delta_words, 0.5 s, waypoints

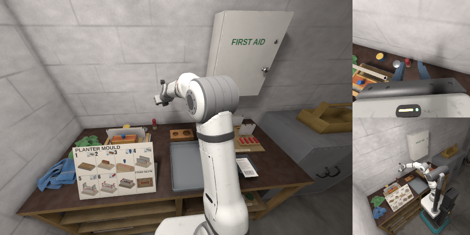R -109 399 722, -34 68 65, 89 1 45, 35. Base. Head -5 36. Camera 704, 0 59 81, 100 0 0

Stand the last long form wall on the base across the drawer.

R right 83 up 29 away 22 cw 22
